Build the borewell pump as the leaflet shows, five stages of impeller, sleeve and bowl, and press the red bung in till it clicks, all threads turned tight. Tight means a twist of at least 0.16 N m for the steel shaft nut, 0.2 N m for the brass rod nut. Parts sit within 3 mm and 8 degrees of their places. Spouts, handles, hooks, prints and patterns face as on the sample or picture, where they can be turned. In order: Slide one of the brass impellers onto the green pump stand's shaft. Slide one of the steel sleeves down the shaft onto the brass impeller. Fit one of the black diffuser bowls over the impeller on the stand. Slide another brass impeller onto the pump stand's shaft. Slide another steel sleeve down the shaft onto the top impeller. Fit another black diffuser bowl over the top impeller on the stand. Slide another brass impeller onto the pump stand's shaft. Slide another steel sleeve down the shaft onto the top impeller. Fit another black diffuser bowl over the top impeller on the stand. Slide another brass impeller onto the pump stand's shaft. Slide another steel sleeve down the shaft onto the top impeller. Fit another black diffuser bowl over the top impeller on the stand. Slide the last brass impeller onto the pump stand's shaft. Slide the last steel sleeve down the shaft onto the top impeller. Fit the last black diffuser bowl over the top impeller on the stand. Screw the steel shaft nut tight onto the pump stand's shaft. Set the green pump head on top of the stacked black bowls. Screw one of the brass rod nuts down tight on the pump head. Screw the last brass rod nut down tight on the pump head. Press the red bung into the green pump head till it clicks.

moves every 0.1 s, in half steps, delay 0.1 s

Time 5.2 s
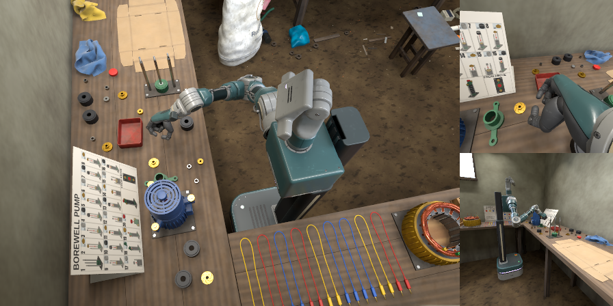C565 R439784395479584450408500539010t517529606i518564607m506544574r491540566l479539560e535779452

R478590467491512505500
R481574472493510504500
R486554480495508503500m500499500
R493536488497506502500
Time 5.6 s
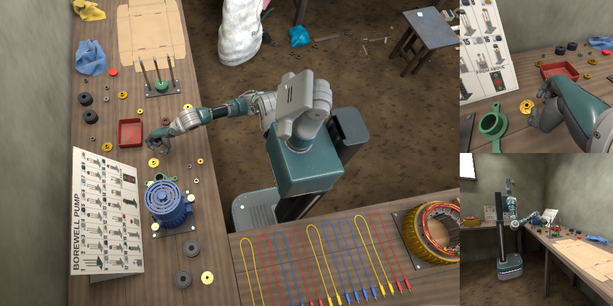C565 R434800389473581447411500545011t518528607i518565607m506544575r490540566l479539560e539788442

R498518492
hold
hold
hold
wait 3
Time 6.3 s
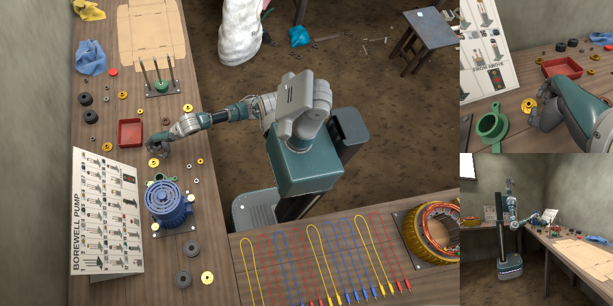C565 R434802389472580447411500546011t518528607i518565607m506543575r490540566l479539560e540789440

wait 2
R501500495498504501500
R499506491498508501500
R495514484500516500500
R491520482503522501500
R489524478501524502500
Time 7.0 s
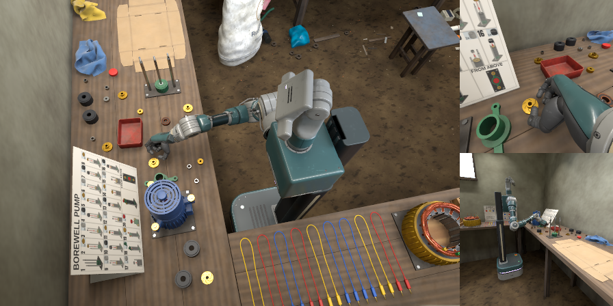C565 R432804387468580449415500553011t518528607i518565607m506543575r490540566l479539560e540794433

R490526480500522500500
R496524486500514500500e502514468
R498520492500508500500e503506486
R501514497
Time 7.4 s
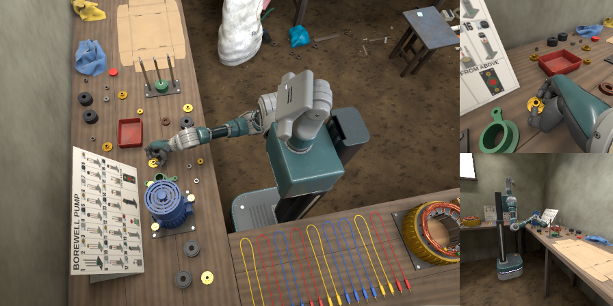C565 R430810384462580454423500564011t518528607i518565607m506543575r490540566l479539560e540798425

R502508499
R502504499
hold
hold
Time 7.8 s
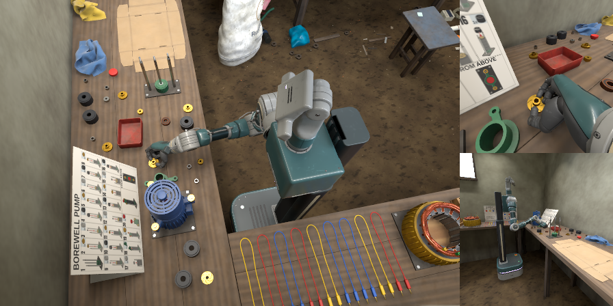C565 R430812384461580454424500564011t518528607i518565607m506543575r490540566l479539560e541798424

hold
R502500499
R502502499
hold
hold
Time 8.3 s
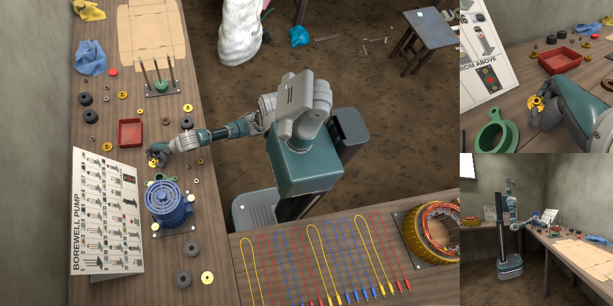C565 R430812384461580454423500564011t518528607i518565607m506543575r490540566l479539560e541798424

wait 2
R502498499t500505500i500496501
R499498498
R499498498i500495500
Rt500502500i501495500
Rt500497499i500499499
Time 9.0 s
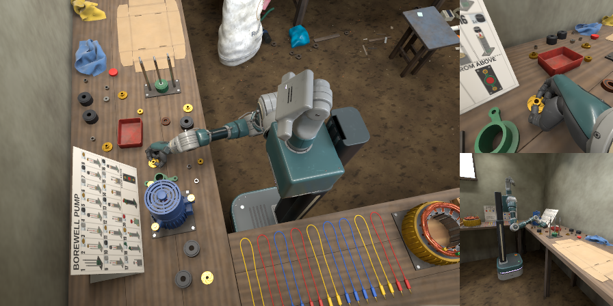C565 R430812384461580454423500564005t518532607i518561608m506543574r490540566l479539560e540798424

Rt500500498i500497498m500501499r500500499l500500499
R502498499t501504497i501496497m500500497r500500497l500500497
Rt500502499i500497499
Rt500502500i500497499m500500497r500500497l501500497
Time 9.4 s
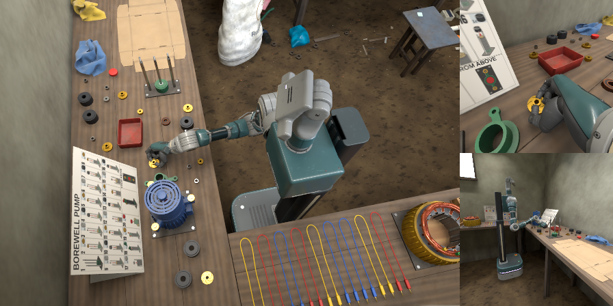C565 R430812384461580454423500564004t518532605i518560607m506543572r490540564l479539558e540798424

R502494499m500500497r500500497l501500497
R502490499t500502500i501496499m500500497r500500497
R502478499m500500497r500500497
R503464501500498500500t500502499m500500497r500501498l500501498
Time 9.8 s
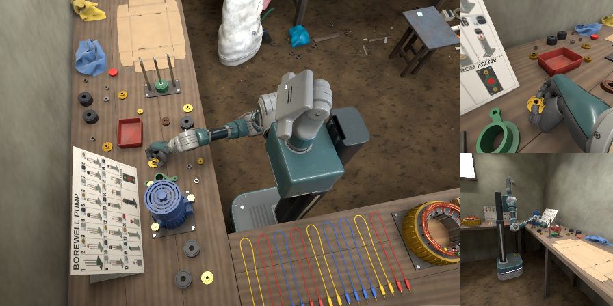C565 R430810384461580454423500564004t518532606i518560608m506543568r490540561l479539555e540798424

R505444504500492500500
R505428509500486500500t500503498i500495497m500501498r499501498
R507412515501478502500t500504498i501494497m500501498l500501499e463466559
R506402517500472500500t500505498i501493497m500501498r500501498l500501499e459454571
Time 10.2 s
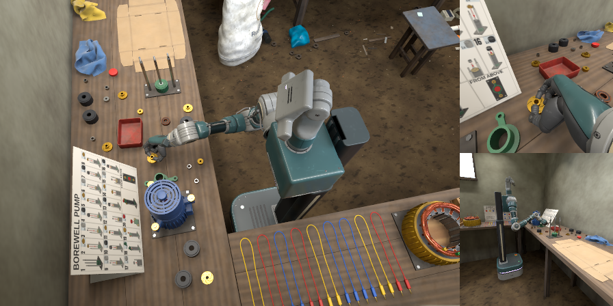C565 R430796385466580450418500557004t518533606i518560608m506544565r490541559l479540553e534794431

R508394521500466500500t500506497i501493496m500501498r500501498l500501498
R508392521500464500500i501492496m500501498
R508394521500462500500t501507496r500501499l500501499
R506396522500462500500
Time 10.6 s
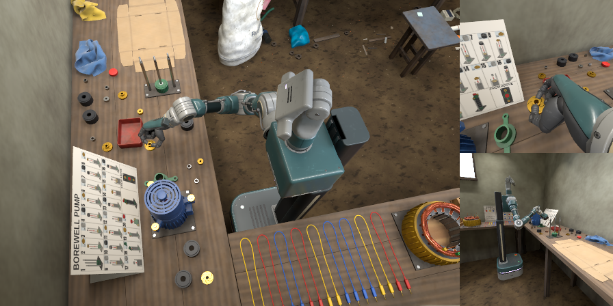C565 R432774390479580444406500535005t518533606i518559608m506545563r490542557l478541551e525782446

R505398520500462500500r500501499
R504404519500464500500t500507497i502491495r499501499
R504418514500468500500
R504434511498474501500
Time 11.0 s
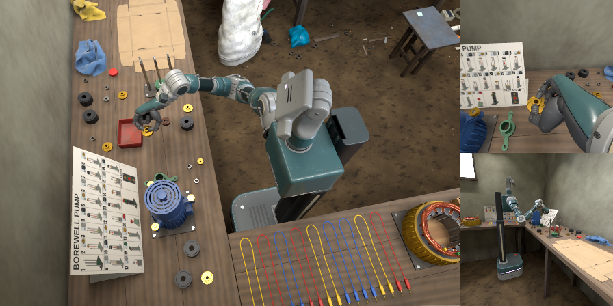C565 R433755394494580441401500511005t518533606i518559608m506545563r490543556l478542551e516770454

R504454507497482499500
R503470505500490500500
R503486501500496500500
R502494499
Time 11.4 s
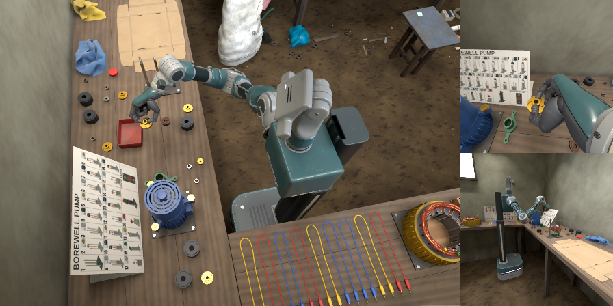C565 R434748395499580440400500502005t518533606i519559608m506545563r490543556l478542551e513765455

hold
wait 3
R503500498
R502500496
hold
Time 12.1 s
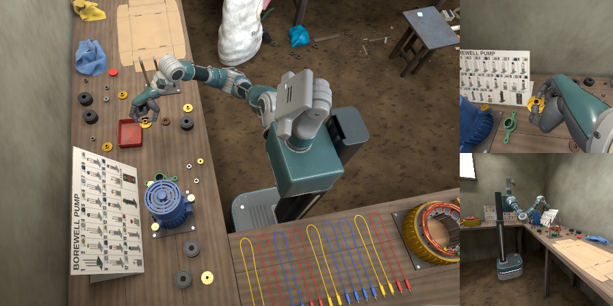C565 R434749395499580440400500502005t518533606i519559608m506545563r490543556l478542551e513766455

hold
R503498498
hold
R503494498
R503480498e500484500
R502464499e500466500
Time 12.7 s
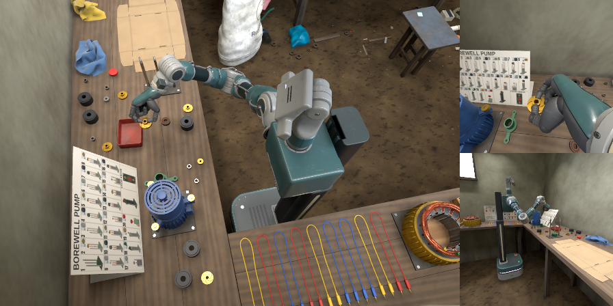C565 R434747395499580440400500502005t518533606i519559608m506545563r490543556l478542551e513765455

R502452499e500454500
R503452498e500454500
R503460498e504460500
R503478498e504476500
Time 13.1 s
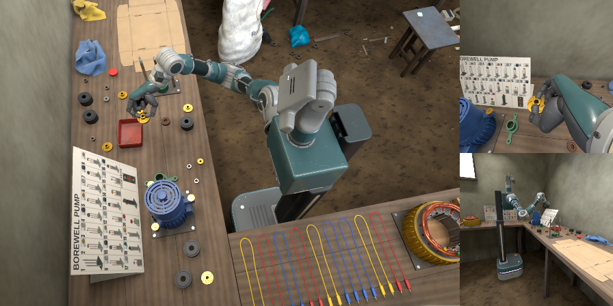C565 R434738395499580440400500502005t518533606i519559608m506545563r490543556l478542551e512755455

hold
hold
hold
hold
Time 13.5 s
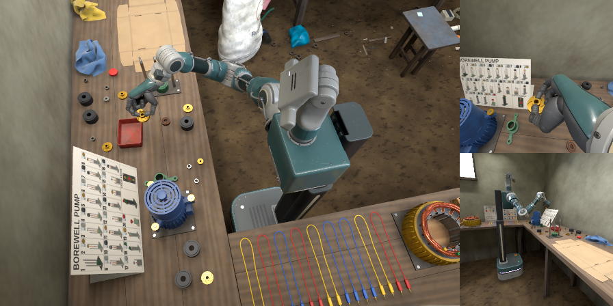C565 R434737395499580440400500502005t518533606i519559608m506545563r490543556l478542551e513754455

hold
B500498500
B499494500
B498487500
B496480500
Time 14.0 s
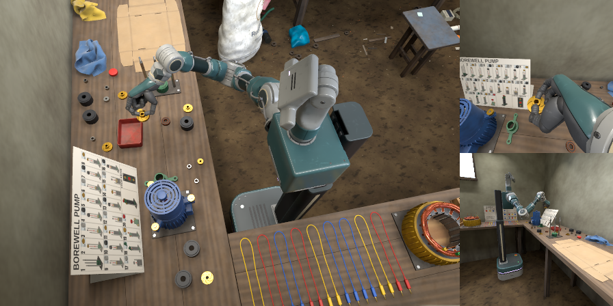C565 R433737397499580440400500502005t518533606i519559608m506545563r490543556l478542551e513754458

B495474500
B494469500
B494464500
B493459500
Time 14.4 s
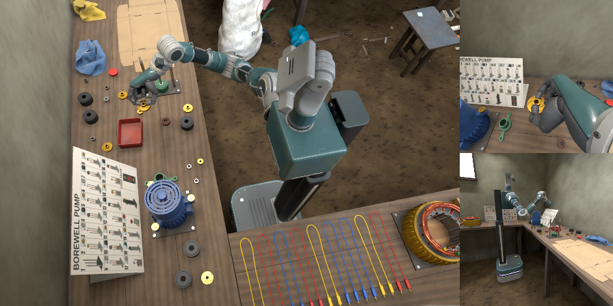C565 R433737410499580440400500502005t518533606i519559608m506545563r490543556l478542551e512754470

B493456500
B492453500
B491450500
B491448501
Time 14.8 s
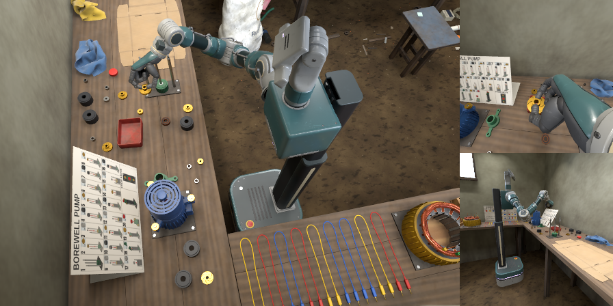C565 R432737429499580440400500502005t518533606i519559608m506545563r490543556l478542551e511754490

B491448501
B491448500
B490448500
B491449500
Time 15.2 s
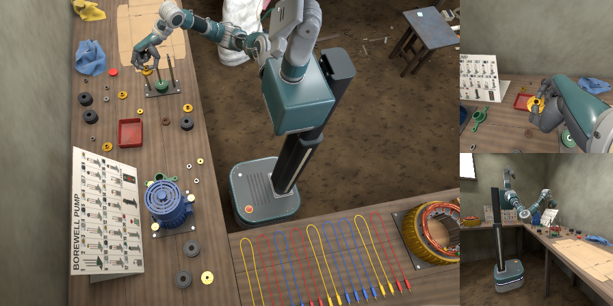C565 R431737451499580440400500502005t518533606i519559608m506545563r490543556l478542551e510754512

B491451500
B492455500
B493458500
B494462500
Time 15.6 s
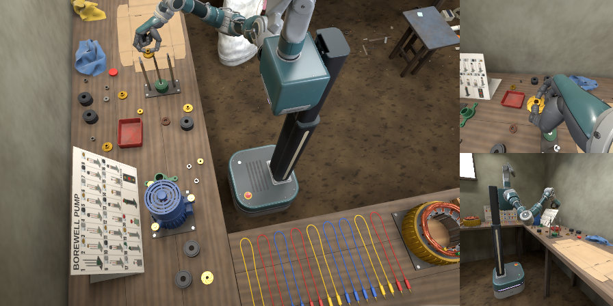C565 R430737471499580440400500502005t518533606i519559608m506545563r490543556l478542551e509754531

B494467500
B495473500
B496478500
B497484500
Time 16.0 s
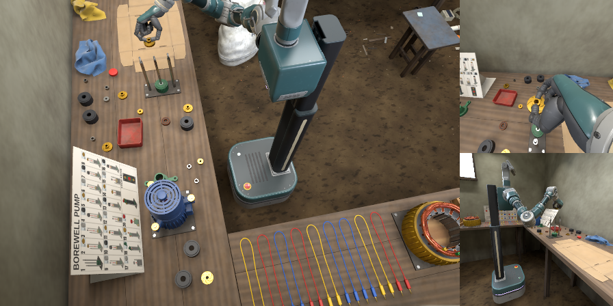C565 R430737483499580440400500502005t518533606i519559608m506545563r490543556l478542551e509754543

B498490501
hold
hold
Rt501506497
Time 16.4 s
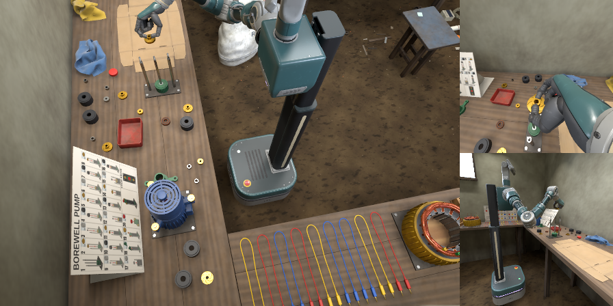C565 R430737485499580440400500501005t518533606i519559608m506545563r490543556l478542551e508754546

hold
hold
R502506503500496500500
R501516506500492500500
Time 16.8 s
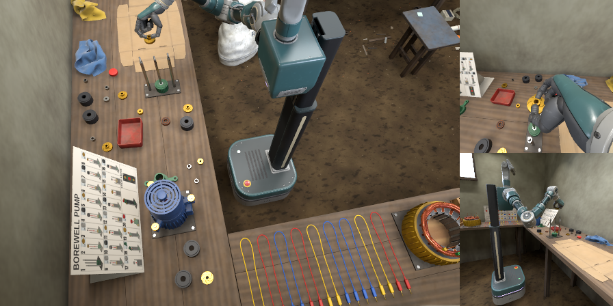C565 R430738486500580440400500500005t518533606i519559608m506545563r490543556l478542551e509754546

R497530511500488500500
R494540517500482500500
R492546519500480500500
R494546517500480500500
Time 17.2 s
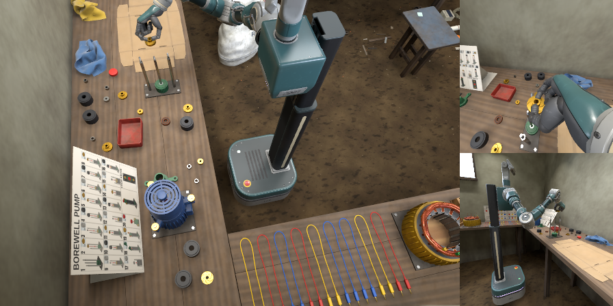C565 R428746489507580440401500489005t518533606i519559608m506545563r490543556l478542551e512757545

R496536512501484502500
R498522508501490502500
R499510503
R502502499500498500500
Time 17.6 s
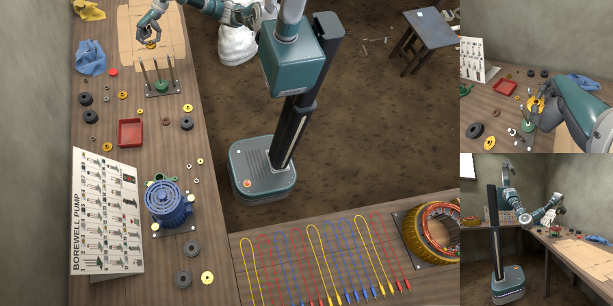C565 R427751492511580441402500481005t518533606i519559608m506545563r490543556l478542551e512759545

hold
R503498498
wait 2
R504498491
R508500481500502500500
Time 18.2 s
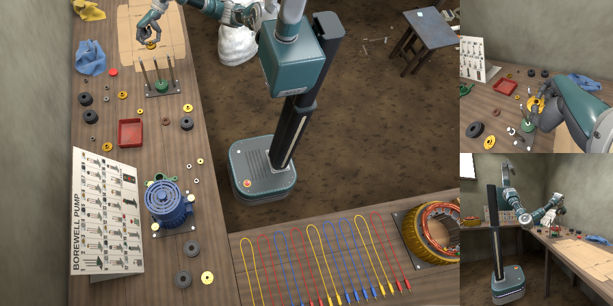C565 R428751491512580441402500480005t518533606i519559608m506545563r490543556l478542551e512759545

R511504468
R515506458500504500500
R515508458
R513512467500504500500
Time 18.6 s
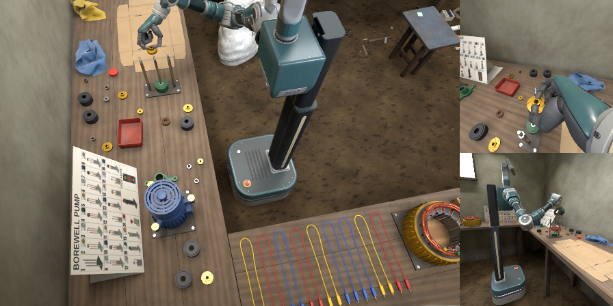C565 R430753484510580441402500483005t518533606i519559608m506545563r490543556l478542551e513761543

R509516480
R505518490
R503520498
R502522499
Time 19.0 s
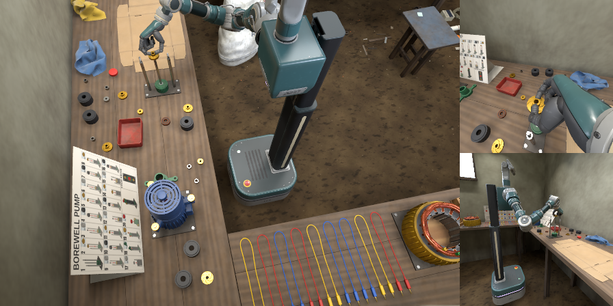C565 R431757481510580440401500483005t518533606i519559608m506545563r490543556l478542551e515763542

R502524499
R503528498
R503536498
R502544499
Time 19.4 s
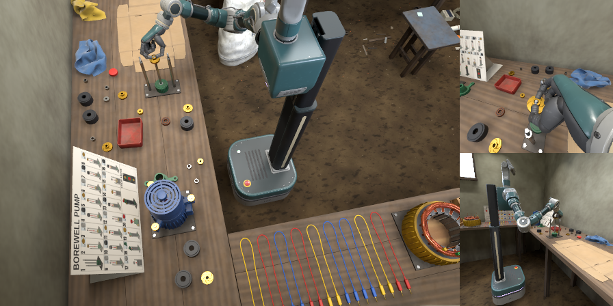C565 R430763481510580440401500484005t518533606i519559608m506545563r490543556l478542551e517765541

R503556498
R503564498
R503570498
R503572498
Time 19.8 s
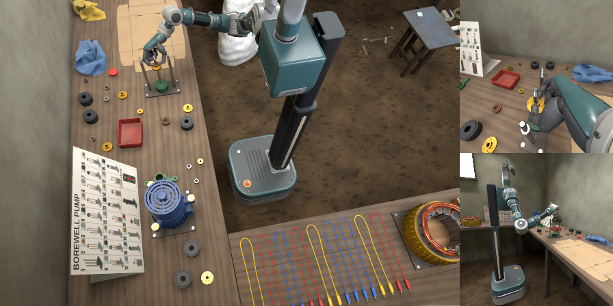C565 R430776481510580440401500483005t518533606i519559608m506545563r490543556l478542551e523769538

R503572498
R503572498
R503566498e520522479
R503560498
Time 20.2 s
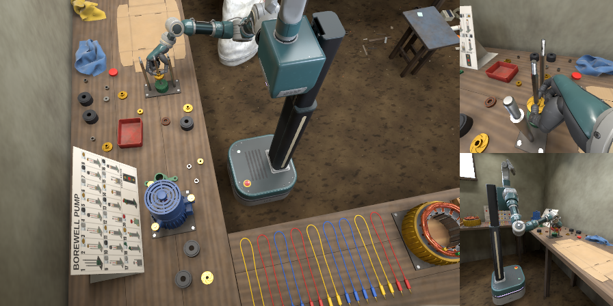C565 R430791481510580440401500483005t518533606i519559608m506545563r490543556l478542551e527774535

R502546499
R502534499
R502524499
R503518498
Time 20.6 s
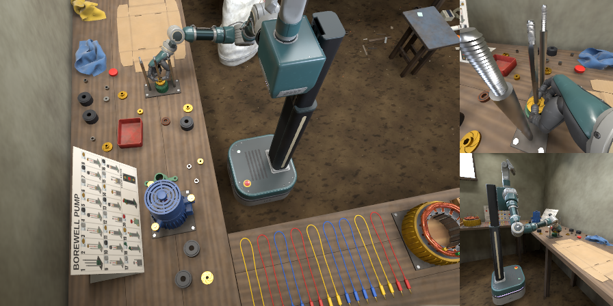C565 R430799481510580441401500483005t518533606i519559608m506545563r490543556l478542551e529776532

R503510498
R502506499
hold
hold
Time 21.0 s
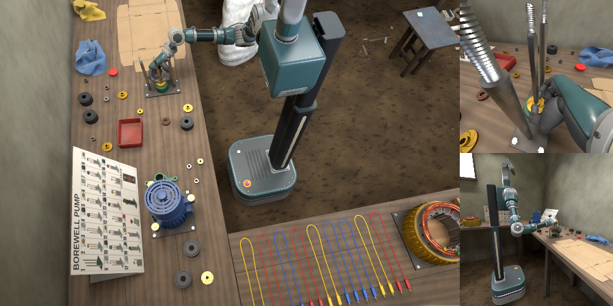C565 R430801481510580441401500483005t518533606i519559608m506545563r490543556l478542551e529776532

hold
R503502498t500503499i500495498
Rt499500500i500499500
Rt500499500i500501500
Rt500498500i500502500
Rt500497500i500503500
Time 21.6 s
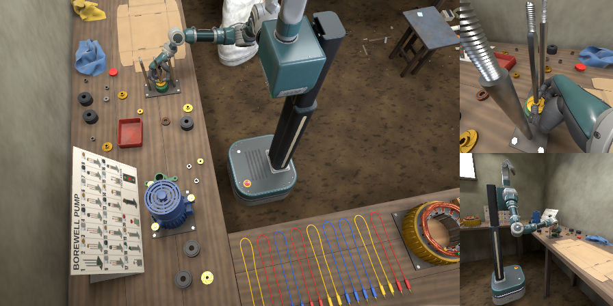C565 R430801481510580441401500483006t518531606i519560608m506545563r490543556l478542551e529776532

Rt500497500i500503500
Rt500496500i500504501
Ri500504501
Ri499504501
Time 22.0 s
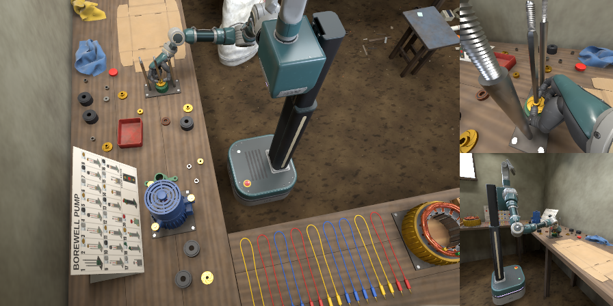C565 R430801481510580441401500483012t519528606i519563608m506545563r490543556l478542551e529776532

Rt499498500
hold
R502498499
R500496500t499500500i499500500m500498511r500497510l501497509
R501494502t500504499i500497499m500498510r500498509l501497508
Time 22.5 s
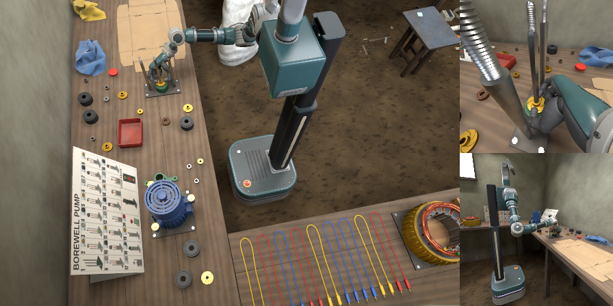C565 R430801481510580441401500483014t518526606i518565608m506544565r490542558l478541553e529776532

R501492509t500507498i501493497m500499505r500499504l501499504
R500490519t500508498i501493497m500500497r500500497l501500498
R497490530t500500501i500503501m500500502r500500502l500500501
R495488538r500500502l500500502
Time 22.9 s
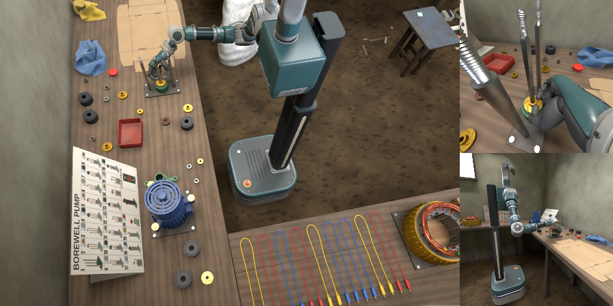C565 R430799485510580441401500483003t518533605i518559605m506543570r490540562l479539557e529775534

R495488538t500496502r500500502l500500502
R496490535i499502501r500500502l500500501
R498492527
R498494520
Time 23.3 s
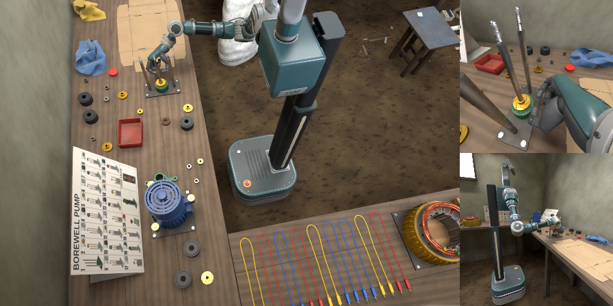C565 R428797493510580441401500483010t518529606i517565608m506543574r490540566l478539559e528773537

hold
R501496502
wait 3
Rt500499501i500501502
Rt500493509i498509511
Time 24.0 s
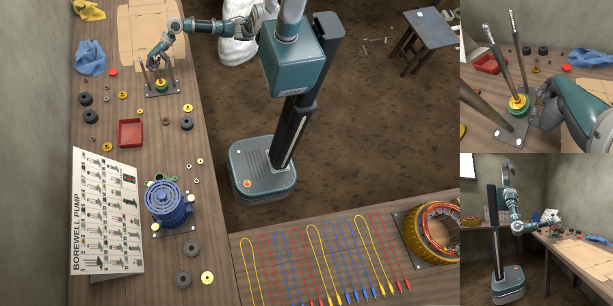C565 R428797494510580441401500483010t518529607i517565608m506543574r490540566l478539559e528772537

Rt500480517i497524517
Rt500468516i498533513
Rt499470509i500527505
Rt499478500
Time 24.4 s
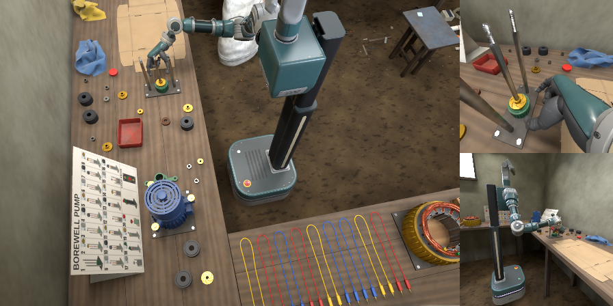C565 R428797494510580441401500483057t517499625i515599625m506543574r490540566l478539559e528772537

Rt498489498i501507498
Ri500503499
hold
hold
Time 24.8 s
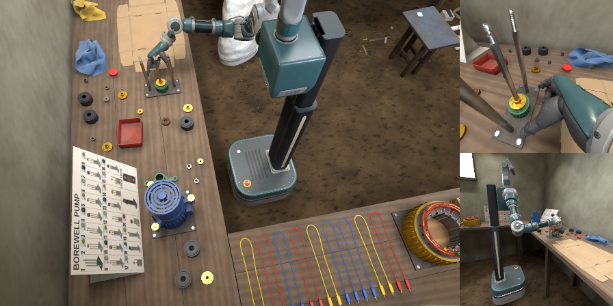C565 R428797494510580441401500483071t515488623i515604624m506543574r490540566l478539559e528772537

R503490501t500505501i500493501
R501480502500496500500t500511501i500488501
R500462504500494500500t500513501i500488501
R500444507500492500500t500513500i500493499
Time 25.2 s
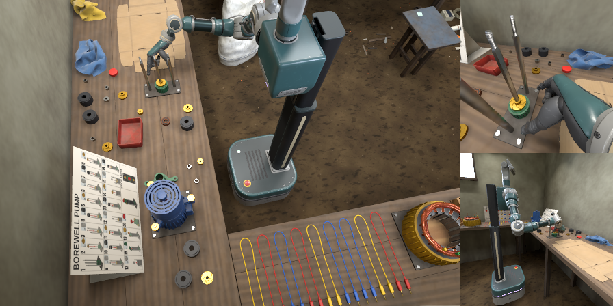C565 R428793495512580441402500481055t516498624i515593626m506543574r490540566l478539559e527771539

R499422510501488502500t500512500i500492499
R500408512500484500500t500513500i500489500
R499400510500482500500t500513500i500488500
R500398507500482500500t500511500i500488500
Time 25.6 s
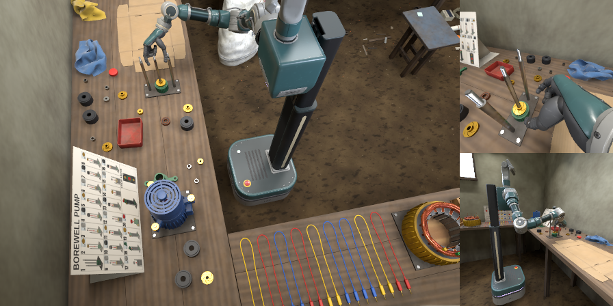C565 R428776497517580442404500472034t515513624i515581625m506543574r490540566l478539559e520763544

R502396503500480500500t500510500i500488500
R503396501500480500500t500509500i500490500
R504398495500480500500t500507500i500495500
R505404490500480500500t500502500i500497500
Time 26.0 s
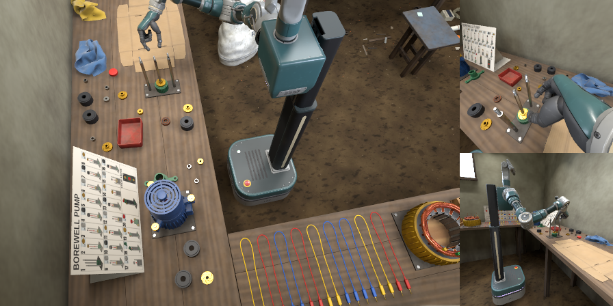C565 R428754498525580446409500458017t515524624i515569626m506543574r490540566l478539559e510754547

R505418485498480501500t500499500i500498500
R503434486500484500500t500504499i501493499m500500499r500500499l501500499
R504454488500488500500t500502500i500499500m500500501r501500500l501500500
R505470492500492500500t500505499i500496499m500501500r500500499
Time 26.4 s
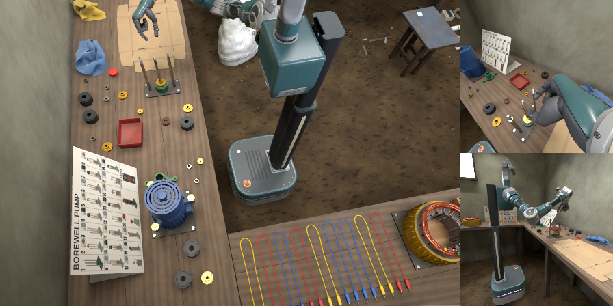C565 R429740496531580449415500448012t515527624i516565625m506543573r490540566l479539559e502747547

R504486495t499500500i499503500m500500501r500500501
hold
hold
hold
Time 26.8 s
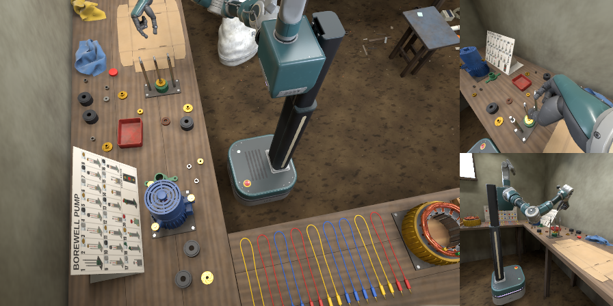C565 R429739495532580449415500447013t515527624i515567625m506543574r490540566l479539559e501746547

B500501501
B499503508
B496508521
B491514537
B488519551
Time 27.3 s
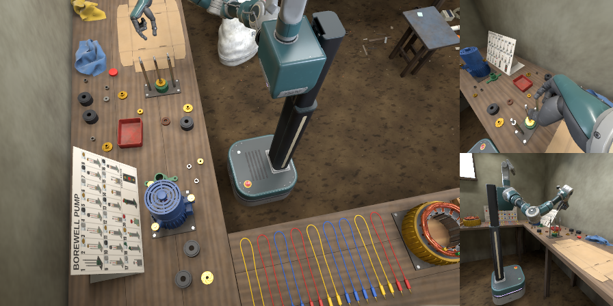C565 R428739489534580450417500444013t515527624i515567625m506543574r490540566l479539559e498746541

B485523561
B483526569
B482528575
B482528577
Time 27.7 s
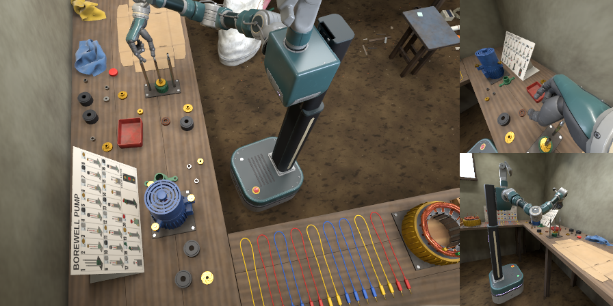C565 R432739455542580457429500430013t515527624i515567625m506543574r490540566l479539559e490746517

B482527574
B483525569
R504498502 B485522561
B488518550
